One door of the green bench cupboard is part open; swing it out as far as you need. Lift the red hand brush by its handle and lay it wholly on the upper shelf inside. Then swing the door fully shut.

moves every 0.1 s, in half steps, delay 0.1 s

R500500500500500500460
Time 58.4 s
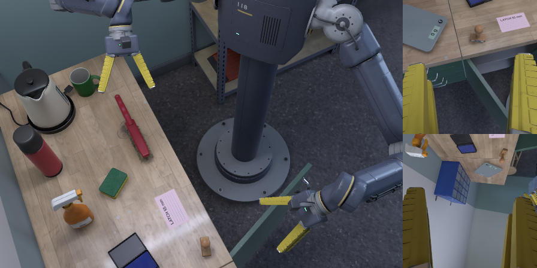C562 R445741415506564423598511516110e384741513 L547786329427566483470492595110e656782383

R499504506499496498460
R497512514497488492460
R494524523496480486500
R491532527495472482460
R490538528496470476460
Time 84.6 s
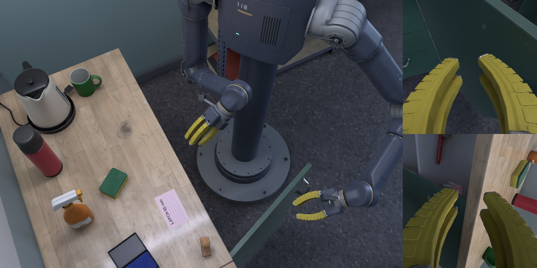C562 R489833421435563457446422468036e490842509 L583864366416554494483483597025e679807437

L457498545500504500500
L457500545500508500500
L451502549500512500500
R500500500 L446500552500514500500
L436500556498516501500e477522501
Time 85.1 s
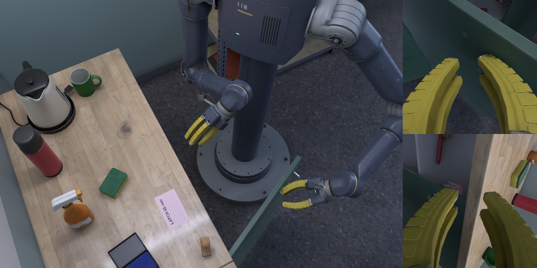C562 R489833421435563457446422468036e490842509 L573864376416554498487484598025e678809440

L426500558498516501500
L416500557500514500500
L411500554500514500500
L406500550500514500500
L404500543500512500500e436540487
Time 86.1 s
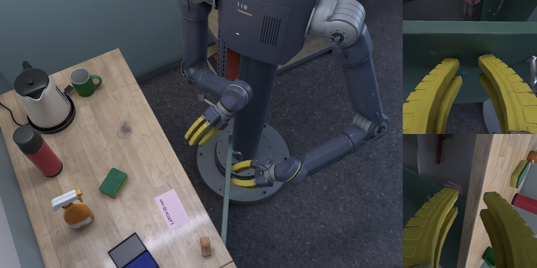C562 R490833421435562457446422468036e490842509 L525865400417553517510485598025e651826434

L402500507498506501500e410526480
L410500501498504501500e415522484
L417500497500504500500e420516483
L428500492
L437500491500502500500
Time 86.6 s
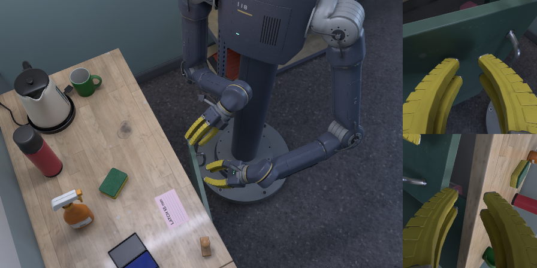C562 R490833421435562457446422468036e490842509 L501865401418553521516485598025e629832428

L444500491
L450500490498500501500
L452500488
L452500486
L455500486
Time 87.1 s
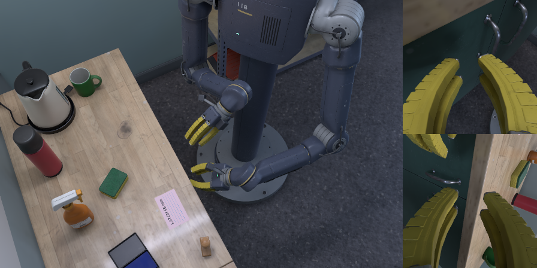C562 R490833421435563457446422468036e490842509 L487865398418552522517486598025e615833424

L462500486
L477500491
hold
hold
hold
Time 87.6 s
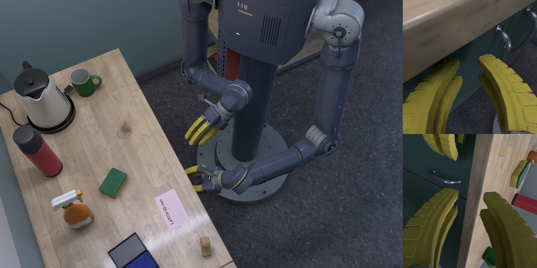C562 R490833421435563457446422468036e490842509 L481865396418553521516486598025e607832421

L519488497500500500540
L544474495500500500540
L568464491500502500540
L574462492500502500540e570490495
L568464491500500500540
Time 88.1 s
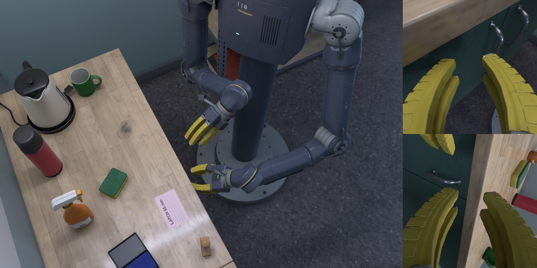C562 R489833421435563457446422468036e490842509 L491859395418553521516486598042e615831420

L553472494500500500540
L531484496500502500528
L511494498
L500500500501500502500
hold
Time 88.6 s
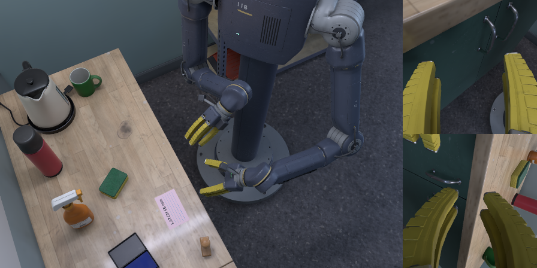C562 R490833421435563457446422468036e490842509 L500854394418553521517486598091e626829419

L500500500
hold
hold
hold
hold
